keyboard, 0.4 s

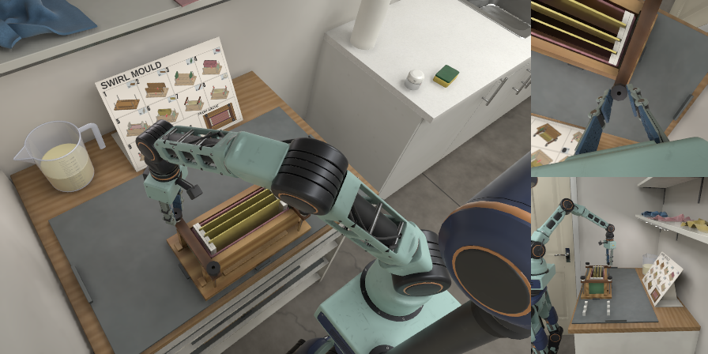R -169 886 502, -1 100 0, -30 0 -96, 32. Base. Camera 1052, 6 82 57, 100 -8 0

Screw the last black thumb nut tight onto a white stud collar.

> q2 z16
